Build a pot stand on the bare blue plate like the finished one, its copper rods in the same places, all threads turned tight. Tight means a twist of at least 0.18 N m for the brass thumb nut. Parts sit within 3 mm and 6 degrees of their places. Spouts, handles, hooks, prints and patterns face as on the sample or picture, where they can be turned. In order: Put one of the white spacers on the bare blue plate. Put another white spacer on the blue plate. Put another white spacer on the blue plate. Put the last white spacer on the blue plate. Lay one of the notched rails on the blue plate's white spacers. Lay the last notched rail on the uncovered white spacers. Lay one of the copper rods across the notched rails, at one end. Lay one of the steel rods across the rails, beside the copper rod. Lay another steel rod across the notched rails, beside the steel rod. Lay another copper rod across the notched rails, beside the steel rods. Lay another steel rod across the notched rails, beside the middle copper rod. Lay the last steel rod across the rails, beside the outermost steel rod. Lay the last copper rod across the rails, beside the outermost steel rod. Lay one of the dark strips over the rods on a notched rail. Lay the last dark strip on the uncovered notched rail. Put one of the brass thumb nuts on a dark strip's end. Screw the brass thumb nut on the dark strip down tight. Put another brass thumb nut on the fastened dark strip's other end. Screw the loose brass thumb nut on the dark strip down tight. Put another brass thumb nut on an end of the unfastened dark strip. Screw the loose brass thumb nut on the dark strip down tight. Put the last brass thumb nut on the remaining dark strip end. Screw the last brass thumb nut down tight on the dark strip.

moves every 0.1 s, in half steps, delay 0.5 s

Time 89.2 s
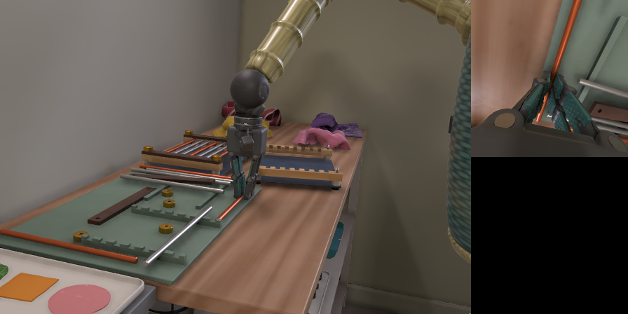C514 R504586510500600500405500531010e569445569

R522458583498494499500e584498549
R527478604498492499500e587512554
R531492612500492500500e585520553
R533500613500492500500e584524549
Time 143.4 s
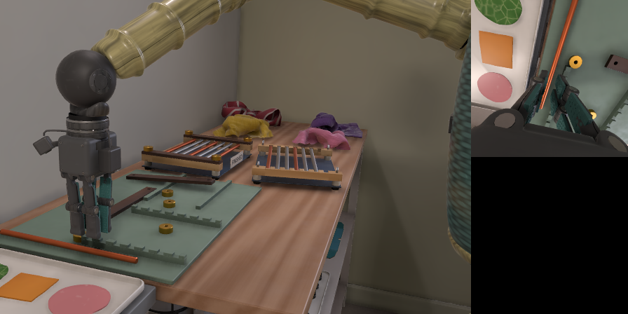C514 R439576429500600500533500594016e519464501

R501520498
R501526498
R500524500e494518500
R501522498e497516503
R500518500e496512499
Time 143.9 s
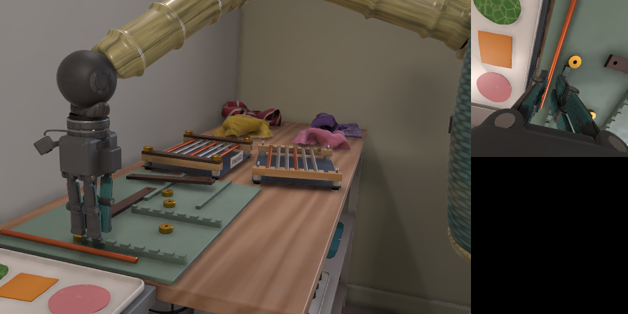C514 R440577429500600500533500594016e519464501

R500516500e496512499
R501514498
R501510498
R500504500
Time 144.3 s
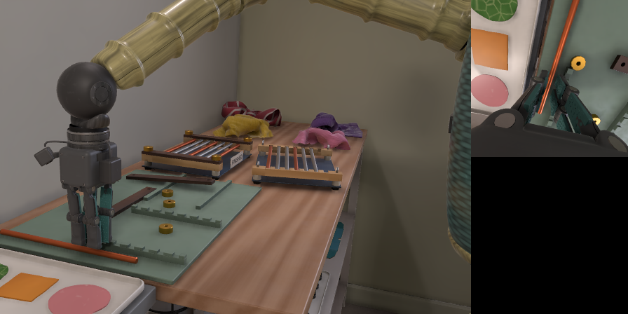C514 R440582429500600500533500594016e518468501

hold
hold
R500500500500500500484
hold
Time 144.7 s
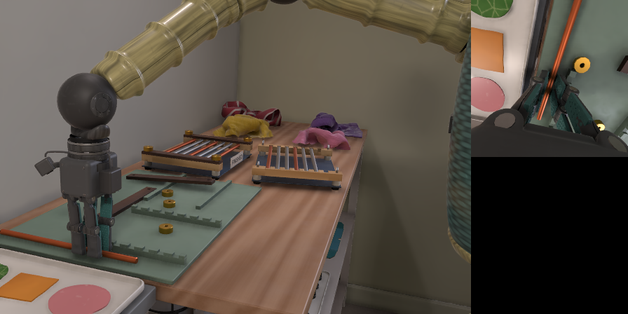C514 R440586429500600500533500594016e517470500

hold
hold
R500488500
R500468500
R501444503
